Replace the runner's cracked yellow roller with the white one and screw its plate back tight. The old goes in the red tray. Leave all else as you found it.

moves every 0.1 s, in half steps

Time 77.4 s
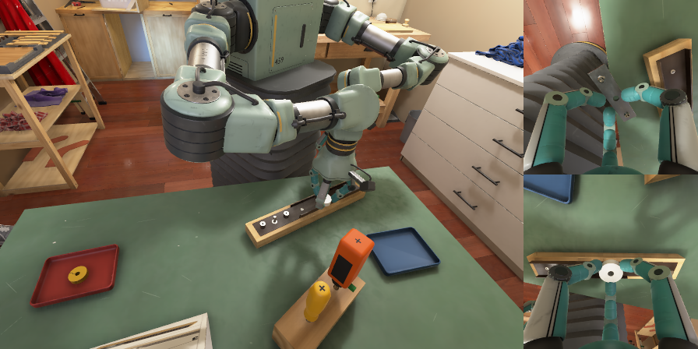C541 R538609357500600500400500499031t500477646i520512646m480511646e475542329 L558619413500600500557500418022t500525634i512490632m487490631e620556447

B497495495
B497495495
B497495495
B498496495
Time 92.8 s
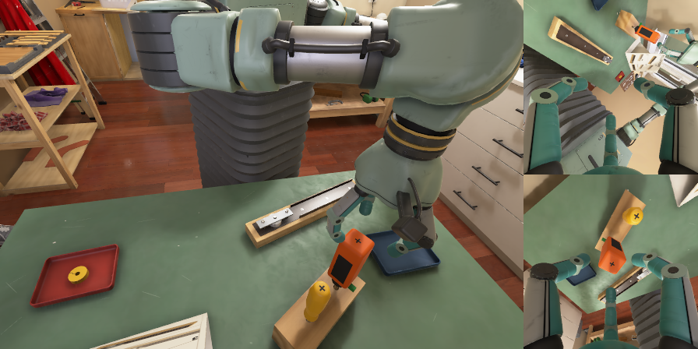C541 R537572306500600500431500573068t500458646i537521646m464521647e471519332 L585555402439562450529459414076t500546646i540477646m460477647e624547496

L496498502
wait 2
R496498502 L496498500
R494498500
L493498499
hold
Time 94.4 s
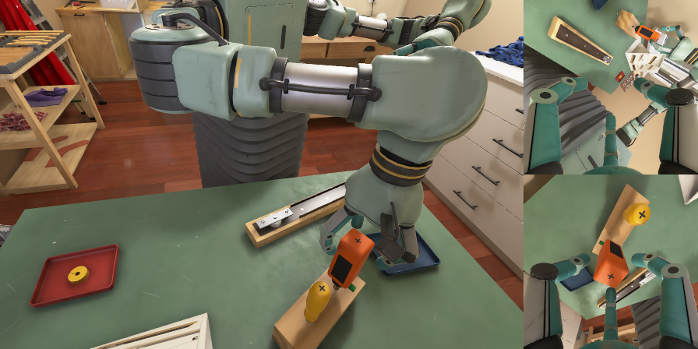C541 R537584307500600500432500573068t500458646i537521646m464521647e470527331 L584555402440562450529459414076t500546646i540477646m460477647e624547496

R496588502
R498580501
R498564501
R499544503
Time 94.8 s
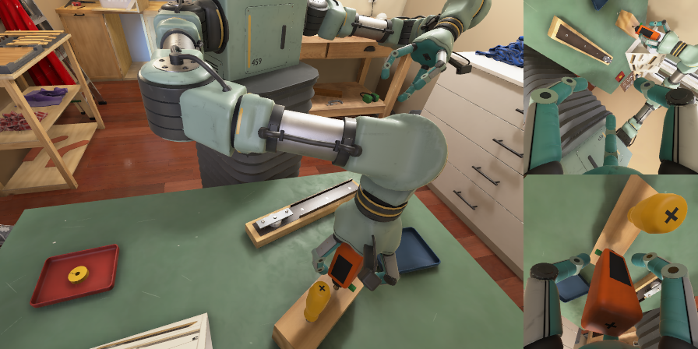C541 R537599307500600500432500573068t500458646i537521646m464521647e470536331 L584555402440562450529459414076t500546646i540477646m460477647e624547496

R496522502
hold
hold
Rt500504500i497498500m503498500
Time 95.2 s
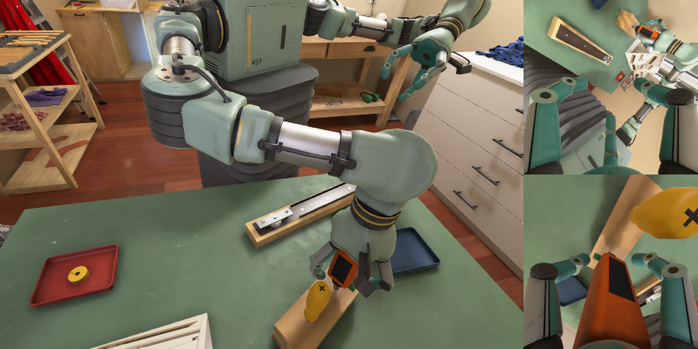C541 R537602307500600500432500573068t500458646i537521646m464521647e470538331 L584555402440562450529459414076t500546646i540477646m460477647e624547496

R499498503t500505500i496497500m504497500
Rm504497500
Rt500505500i496498500m504497500
Rt500505500i496498500m504498500
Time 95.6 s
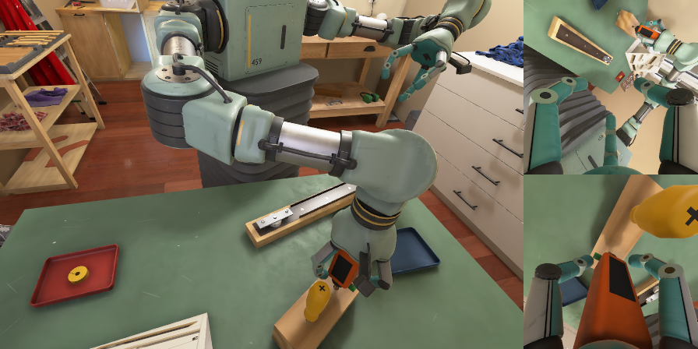C541 R537602307500600500432500573057t500464646i532519646m468518647e470538331 L584555402440562450529459414076t500546646i540477646m460477647e624547496

Rt500505500i496498500m504498500
Rt500505500i496498500m504498500
Rt500505500i496498500m504498500
Rt500505500i496498500m504498500
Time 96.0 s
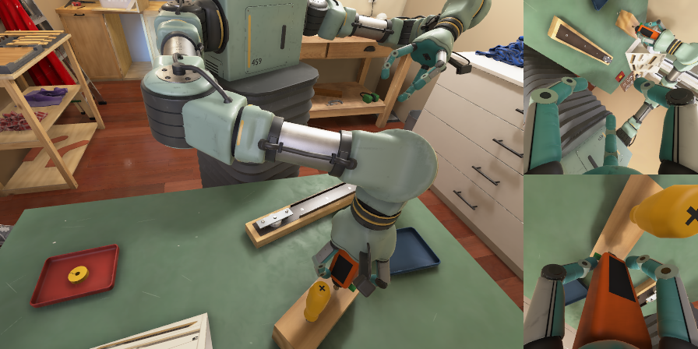C541 R537602307500600500432500573047t500471647i528516647m472516647e470538331 L584555402440562450529459414076t500546646i540477646m460477647e624547496

Rt500505500i499499500m501500500
Rt500504499i494496498m507496498
Rt500514494i481489492m520489491
Rt500523489i470482484m531482483
Rt500526487i467482481m533481480
Rt500524488m532482481
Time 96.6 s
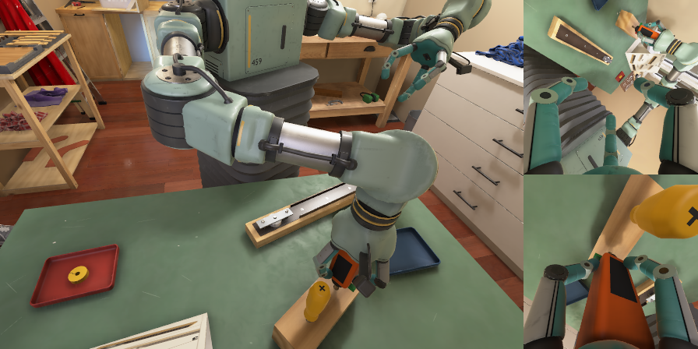C541 R537602307500600500432500573041t500474646i526514646m475514646e470538331 L584555402440562450529459414076t500546646i540477646m460477647e624547496

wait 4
R496494502
hold
hold
R498468501 L493490492
R498442501 L487488479499502503500
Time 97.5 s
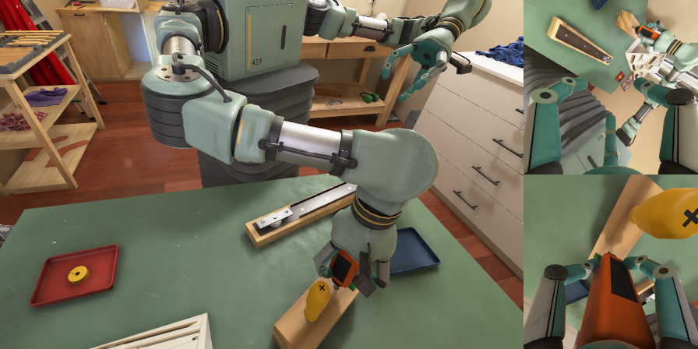C541 R537600307500600500432500573041t500474645i526514646m475514646e470537331 L584555401440562450529459414076t500546646i540477646m460477647e624547496

R499408503 L478508457496502506500
R497396503 L472540438495504509500
R499396507500496500500 L465572419494504511500
R498410516500488500500e504456505 L463588409492504512500
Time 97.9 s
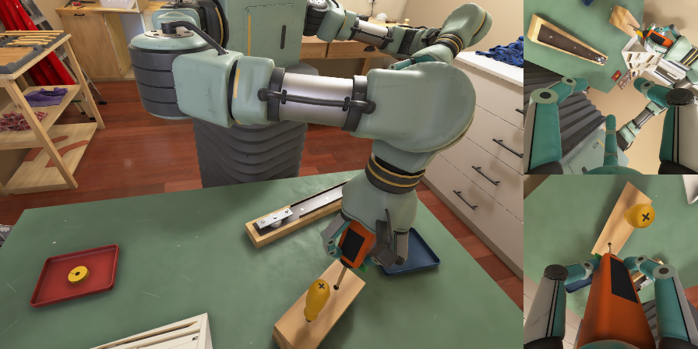C541 R537583308500600500431500572041t500474645i526515646m475514646e470527331 L579562390435557450529458414076t500546646i540477646m460477647e624552486

R498440538500466500500e501474502 L459598404493504514500
R496466560500444500500t500523489i467484481m532483481e496482500 L458600403493504514500
R497488577500426500500 L455598402490504513500
R497498588500418500500 L456596403490502513500
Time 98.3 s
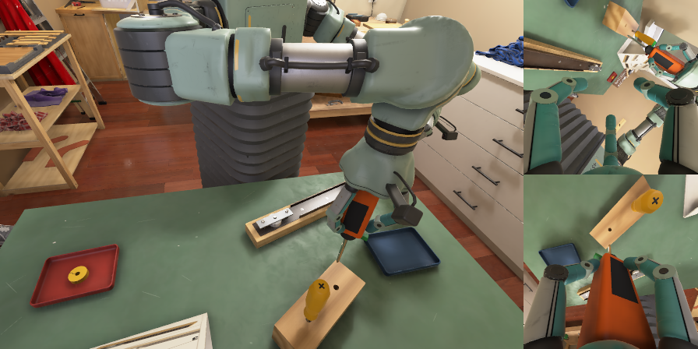C541 R537578318500600500410500544041t500474645i526515646m474514646e467523331 L572580372429549450530456415076t500546646i540477646m460477647e618566472

R497504592500414500500 L453588407491502510500
R495504595503414501500 L450576415493502509500
R497504594503414501500 L450550432
R497504592502414499500 L457526453497500503500
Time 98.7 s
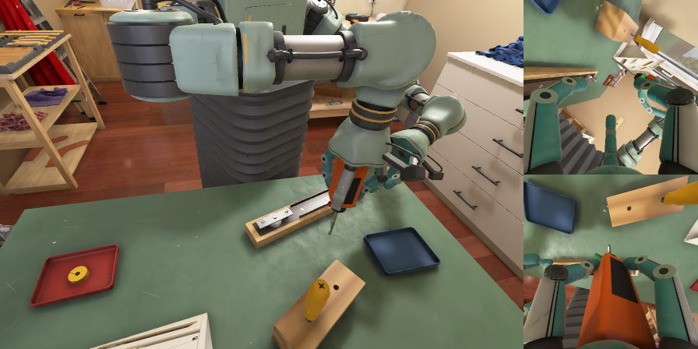C541 R537580334500600500400500492041t500474645i526515646m474514646e466521331 L563593357425543449531455416076t500546646i540477646m460477647e609576458

R498504590500416500500 L473508476
R497504583500424500500 L486502493
R499502567500440500500
R500500548502456499500
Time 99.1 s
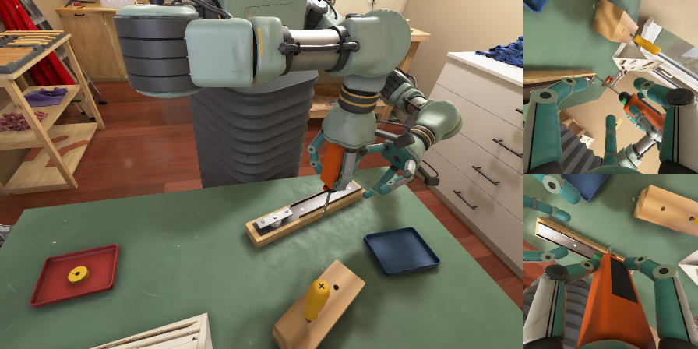C541 R536581348500600500413500450041t500474645i526515646m474514646e468520331 L561594355425542449531455417076t500546646i540477646m460477647e607578455

R500498526500476500500i467484481m533484481
R498496512
L499496503
hold
hold
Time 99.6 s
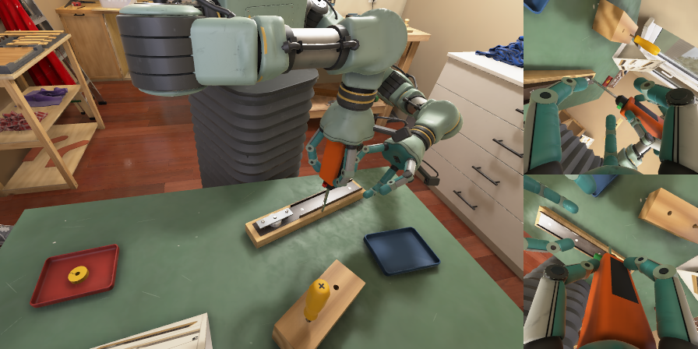C541 R536581350500600500417500444041t500474645i526515646m475515646e469520331 L561594355425542449532455417076t500546646i540477646m460477647e607578455

hold
hold
hold
R501498502 L501496502
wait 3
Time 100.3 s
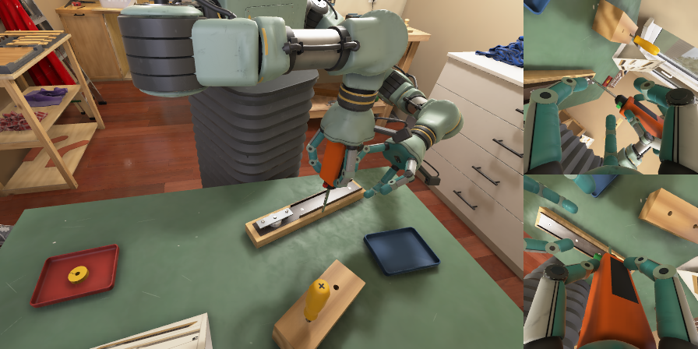C541 R537581350500600500417500444041t500474645i526515646m475515646e469520331 L561594355425542449532455417076t500546646i540477646m460477647e607577455

L484496492
L468496481500502500500
L459498474
L460498475
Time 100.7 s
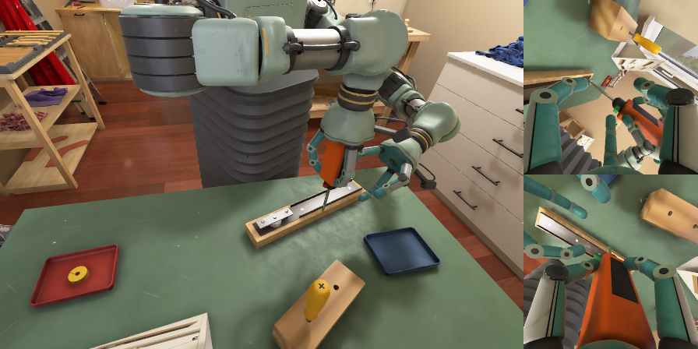C541 R537581350500600500417500444041t500474645i526515646m475515646e469520331 L556594351425542450531455416076t500546646i540477646m460477647e606578451

L466498479
L470496484
Ri466485481m533485481 L481496490
hold
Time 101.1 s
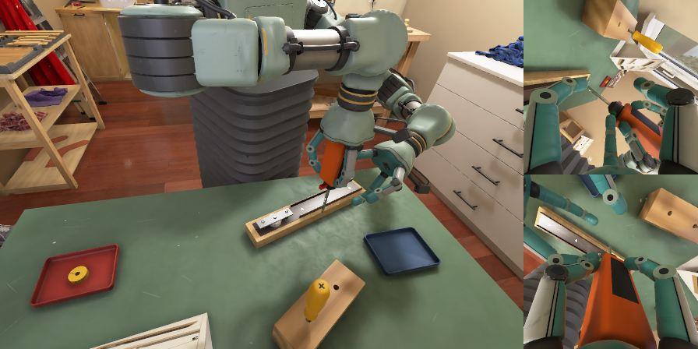C541 R537582350500600500417500444041t500475645i526515646m475515646e469520331 L552594348425542450531455416076t500546646i540477646m460477646e603578448

hold
L499498503
hold
L502498506
L519496516
L541496531
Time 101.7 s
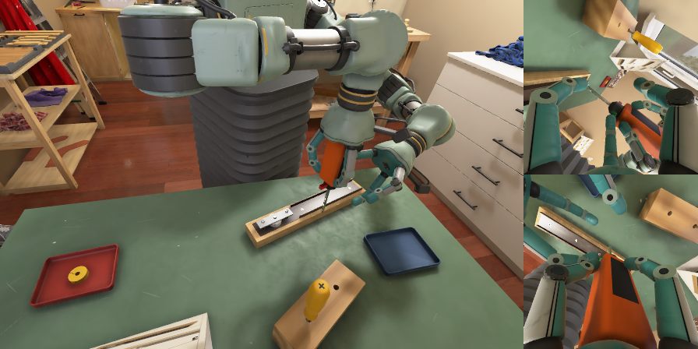C541 R537581350500600500417500444041t500475645i526515646m475515646e469520331 L553594349425542450531455416076t500546646i540477646m460477646e604578448

L555498545503498497500
R497494503500502500500 L554502553508496493500
R486492508500512500500 L529508555517492484500
R469490515501524502500 L500518554528488473500e527468524
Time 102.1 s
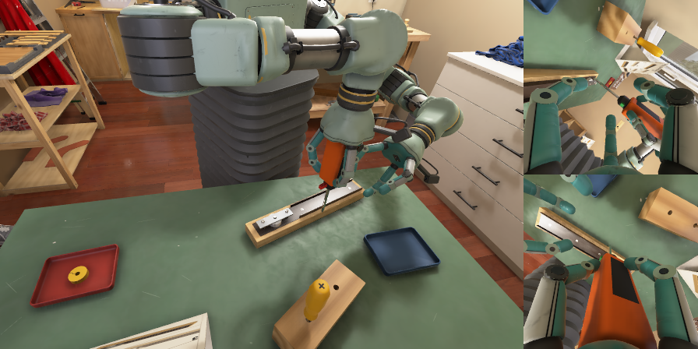C541 R536581350500600500416500445041t500475645i526515646m475515646e468520331 L562595357428548450531457415076t500546646i540477646m460477647e609575456

R450486525501540502500t500521490i466485480m534485480 L474526552537484463500e522460506
R435484531499554503500 L463530552540480460500e518454491
R427484532499562503500 L462530550539476458500
R427486534499562503500 L462532550537474459500
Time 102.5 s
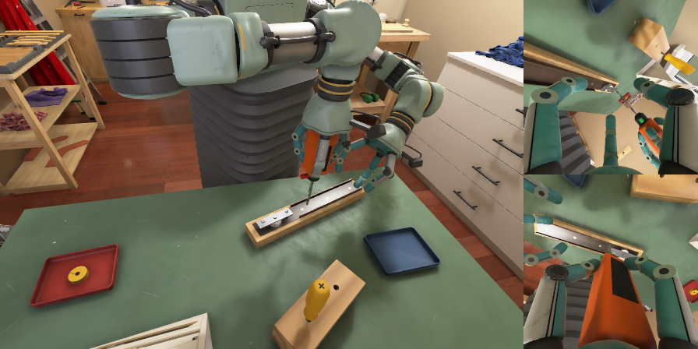C541 R526579355499600500404499472041t500475645i526515646m475515646e461521330 L557601366447573456533470410076t500546646i540477646m460477647e613568457

R440502529499552503500 L465538547534474460500
R457518522499538503500 L470544543529476465500
R477530512501522502500e490538496 L480548530520484475500
R490528506501510502500e497530497 L488544518511492485500
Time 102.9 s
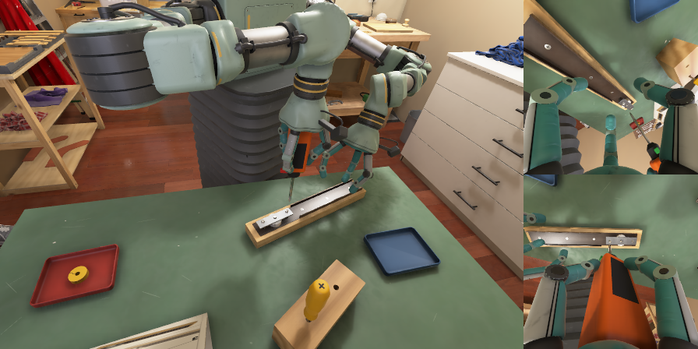C541 R517582358498600500400498498041t500475645i526515646m475515646e455525329 L552609374471589465540478411076t500546646i540477646m460477647e612563450

R498520505 L495532509
R500512504 L496514506501498497500
R500504504
R499502503
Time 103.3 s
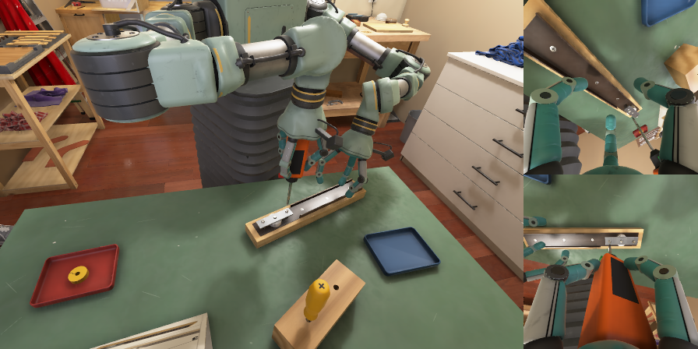C541 R517586359497600500400497500041t500475645i526515646m475515646e456528329 L552614374474591466541479411076t500546646i540477646m460477647e611564449

hold
hold
L501498502
hold
hold
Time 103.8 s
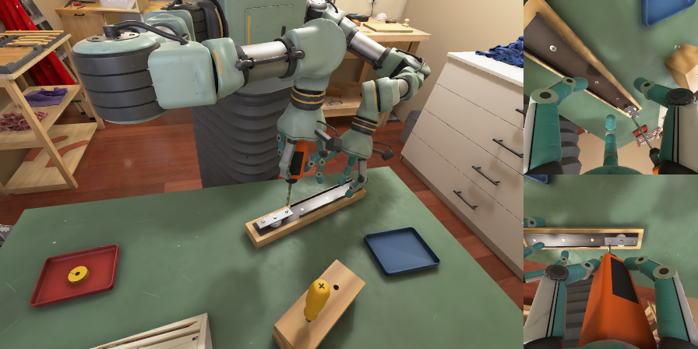C541 R517586358497600500400497500041t500475645i526515646m475515646e455528329 L552614374474591466541479411076t500546646i540477646m460477647e611564449

hold
hold
L500510500
R499498503 L500524500500502500500
R501506502 L500536500
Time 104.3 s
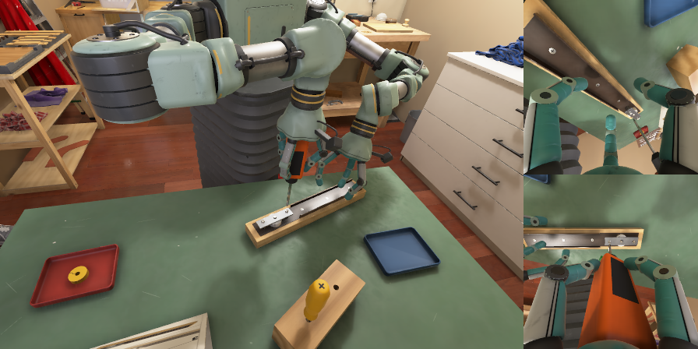C541 R517586359497600500400497500041t500475645i526515646m475515646e455528329 L552616374474591467541479411076t500546646i540477646m460477647e611565449

R503516501497500499500 L500538500
R503520501 L499534503
R501522502 L499528503
R499520503t500520491i465485479m535485480
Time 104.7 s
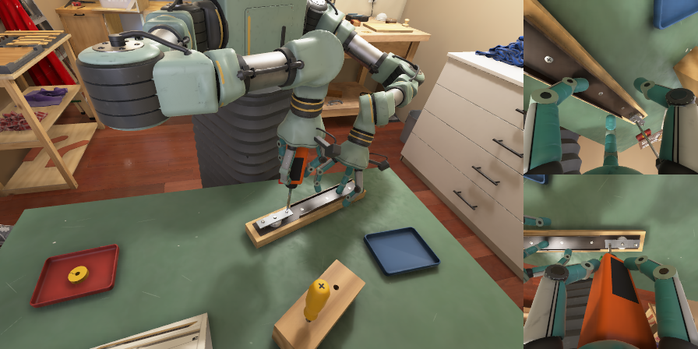C541 R517590358497600499400497500041t500475645i526516646m475515646e456530329 L552622374474591467541479411075t500546646i538478645m460477647e610569450

R499516503 L499508503
R498516501i466485480m534486481 Li503498501
Li504498502
Li505497502
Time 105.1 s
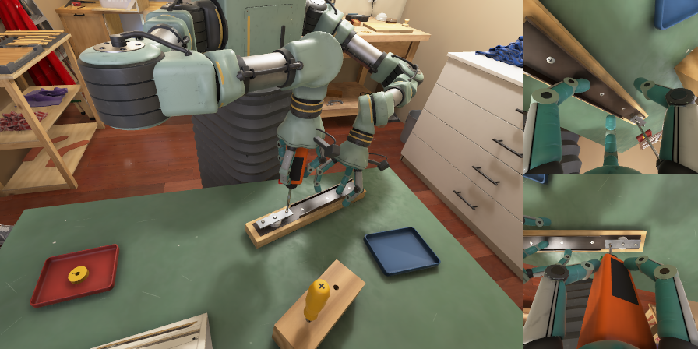C541 R518591359498600499400498500041t500475645i526516645m475516645e456531329 L552622374475591467540479411074t500546646i537479645m460477647e609569450

Rt500522489i469482483m531481482
R497514499 Li506496502
Li507496502
R498516501 Li508495502
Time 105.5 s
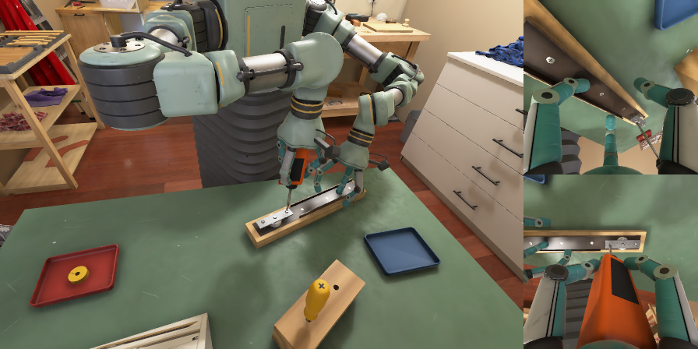C541 R518591358498600499400498500040t500475645i526515645m475515645e456531329 L552622374475591467540479411074t500546646i537479646m460477647e609569450

hold
L498506501i509495502
hold
Li510494502
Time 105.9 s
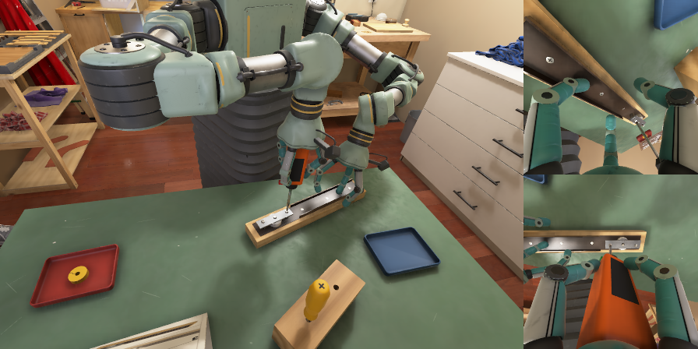C541 R518591358498600499400498500040t500475645i526515645m475515645e456531329 L552622374475591467540479411074t500546646i537478646m460477647e609569449

hold
Li511494502
R498516501
Li512494502
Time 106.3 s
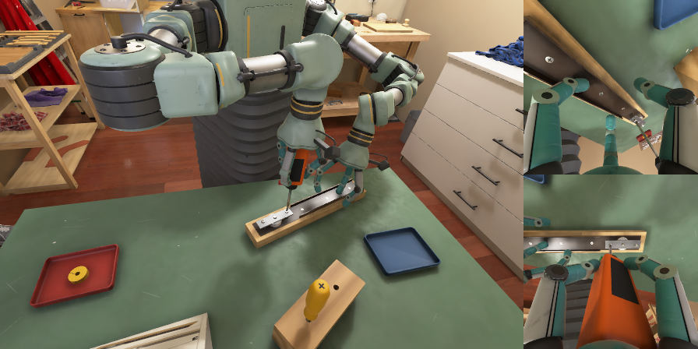C541 R518591358498600499400498500040t500475645i526515645m475515645e456531329 L552622374475591467540479411075t500546646i538478646m460477647e609569449

Li512493502
hold
Li513493502
hold
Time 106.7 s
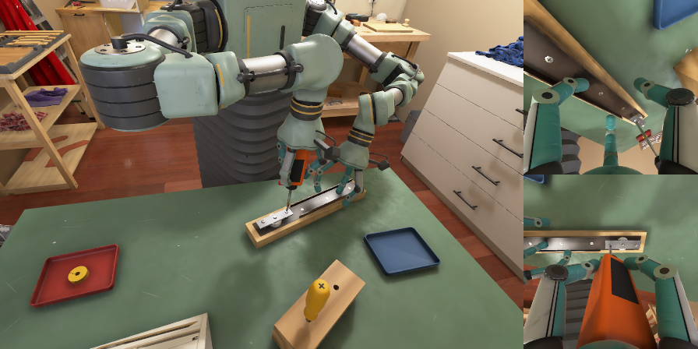C541 R518591358498600499400498500040t500475645i526515645m475515645e456531329 L552622374475591467540479411075t500546646i538478647m460477647e609569449

hold
Li514493501
hold
Li515492501
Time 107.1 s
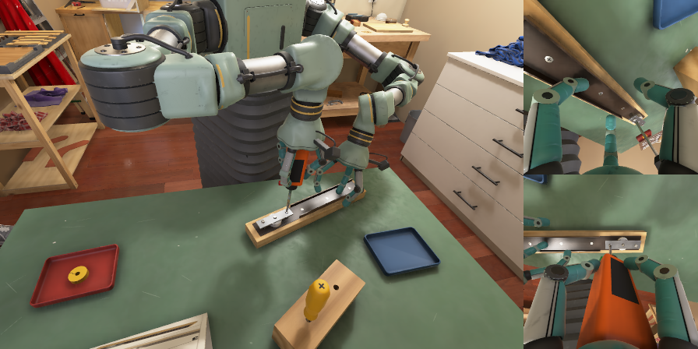C541 R518592358498600499400498500040t500475645i526515645m475515645e456531329 L552622374475591467540479411075t500546646i538478647m460477647e609569449

hold
hold
Li515492501
Li516492501
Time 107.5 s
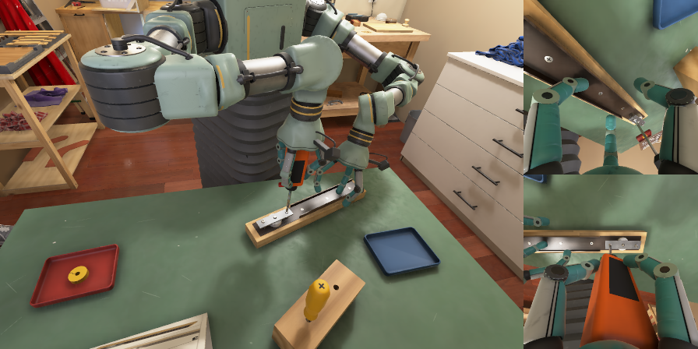C541 R518592358498600499400498499041t500475645i530512645m479518645e456531329 L552622374475591467540479411075t500546646i538478647m460477647e609569449

R498510501i465486482m527478483
Ri463489482m524476483
Ri462491482m522474484 Li517491501
hold
Ri461492482m522473484 Li517491500
hold
Ri460493482m521472484 Li517491500
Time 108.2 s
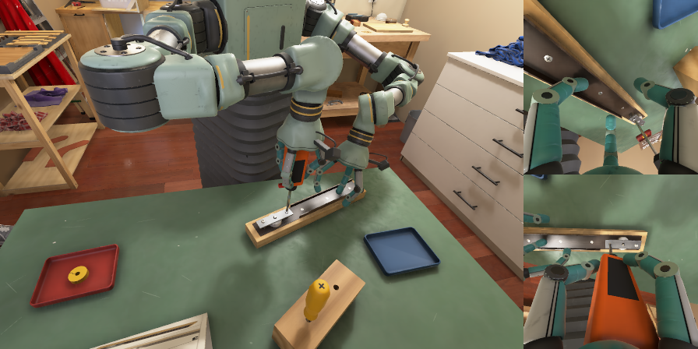C541 R518592359497600500400497497041t500475644i531511645m480519645e456532329 L552622374475591467540479411076t500546646i539477647m460477647e609569449

Li517491500
R499510498498504501500i460494481m521471483
R498510501500494500500 Li517491500
R498510501500480500500t501522490i459495481m520471483 Li518491500
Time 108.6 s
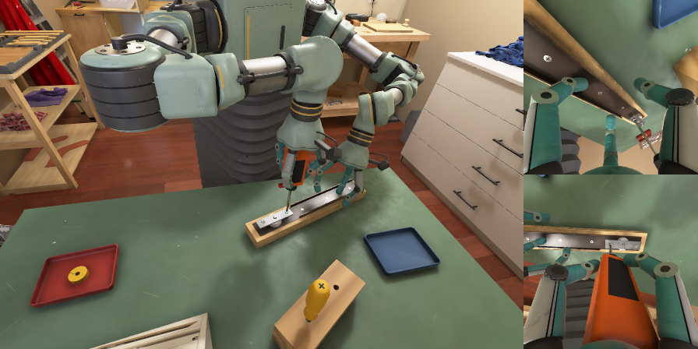C541 R518592359498600500400498493040t500475645i530512645m479517645e456531329 L552622374475591467540479411076t500546646i539477646m460477647e609569449

R498510501500466500500
R498510501498458501500
R499510503498458501500
R499510503500466500500t501522490i464489482m527475482
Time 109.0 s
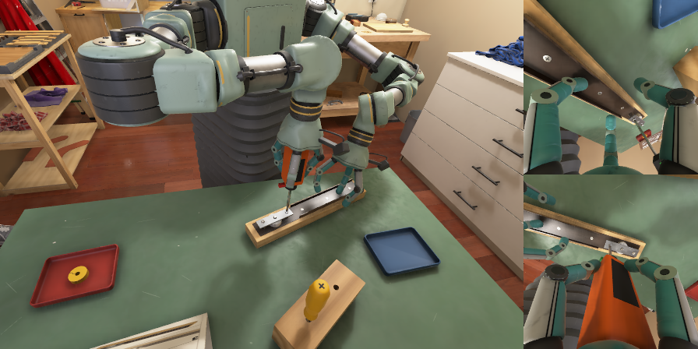C541 R518592358498600498406498467040t500475645i523518645m472512645e456529329 L552622374475591467540479411076t500546646i539477646m460477647e609569449

R497510503501480502500t501522490i467487483m530478482
Rt501522490i470485484m532480482
Rt501522490m533482482
Rt501522490i472484485m534483482
Li518491500
R499508503i472483485m534484482
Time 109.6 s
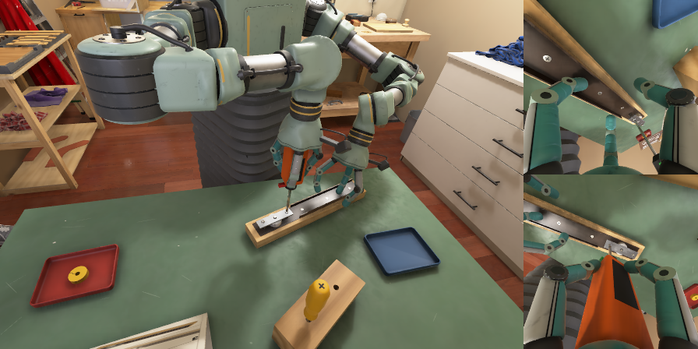C541 R518592358498600498408497461040t500475645i522518645m471511645e456529329 L552621374475591467540479411076t500546646i540477646m460477647e609569449

R499502503
R499496503i473482484m535485481
R498492501
R499488503 Li519491500
R499484503
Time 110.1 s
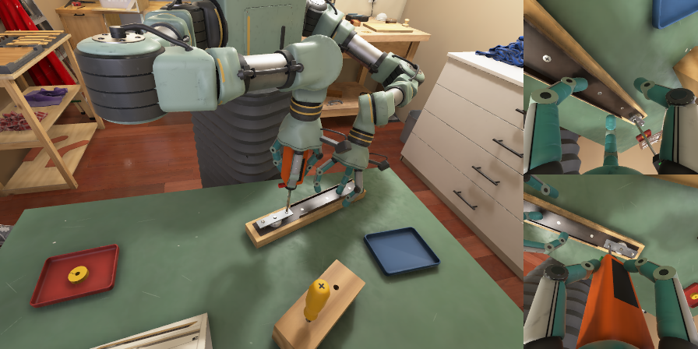C541 R517592358498600498408497462040t500475645i523517645m472511645e456528329 L552622374475591467540479411076t500546646i540477646m460477647e609569449

R500480504t500522489i472481483m535486481
hold
Li519491501
hold
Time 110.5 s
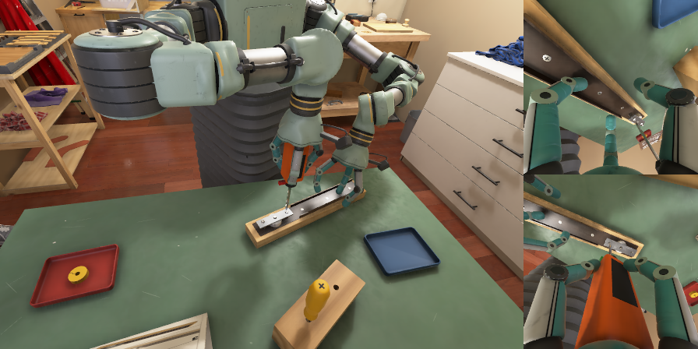C541 R517590358498600498408497462040t500475645i524516645m472512645e456527329 L552621374475591467540479411076t500546646i540477646m460477647e609569449

Ri472481483m535486481
hold
R501496502
Rm535487481
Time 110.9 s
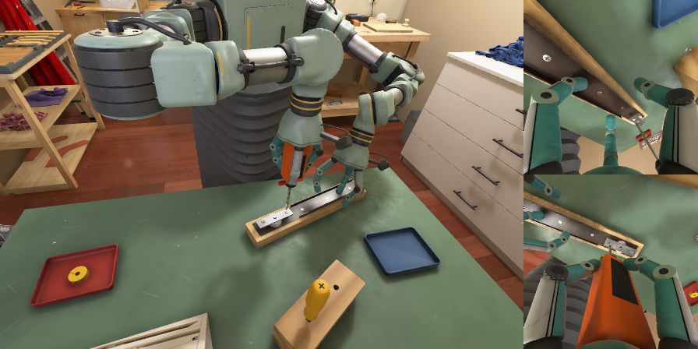C541 R517590358498600498408497462040t500475645i525515645m474513645e456527329 L552621374475591467540479411076t500546646i540477647m460477647e609569449

R503496501
Li519491500
Rm532485482
hold
